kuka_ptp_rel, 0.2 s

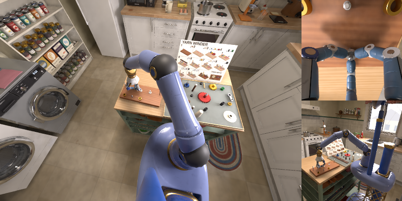R joints -36 48 11 79 -11 52 -5, 473 379 47, 2 1 -100, 57 82 3, 16, tips 0 -17 132, 14 7 132, -14 6 132. Torso joints 585. Base. Camera 5 163 712, 49 9 -87, 18 -98 0

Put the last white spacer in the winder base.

PTP_REL {A1 -0.13, A2 1.17, A3 -0.20, A4 0.17, A5 -0.20, A6 -1.35, A7 0.16}
GRIP(1.0)
